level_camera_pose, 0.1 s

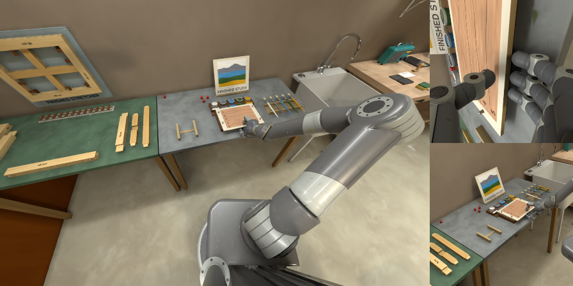R 205 727 663, -19 64 75, 16 77 -62, 20, tips 0 -21 173, 30 23 177, 0 23 176, -30 23 177. Base. Camera 778, 0 81 58, 100 0 0
R551682416481564575516577438020t500500500i500500500m500500500r500500500 B500500500

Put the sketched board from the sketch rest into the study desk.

R551676414481574564527567431036t500491503i500507501m500506502r500507501
